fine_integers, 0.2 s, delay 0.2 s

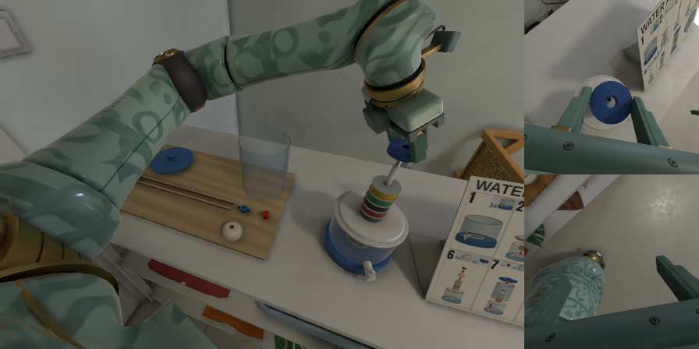R 296 -386 736, 0 0 -100, -13 -99 0, 110. L 555 30 1120, 42 -38 -83, -68 -74 -1, 51. Base. Head 36 42. Camera 151 49 1336, 60 44 -67, 59 -81 0
29649,-38613,73619,31309,-2119,-57,11000,55464,2967,112020,26263,-10258,8085,5084,0,0,0,6316,7385

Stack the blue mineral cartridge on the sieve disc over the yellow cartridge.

29647,-38589,73630,31313,-2119,-50,11000,55827,2665,109578,26240,-10253,8138,4086,-6,5,1,6299,7392
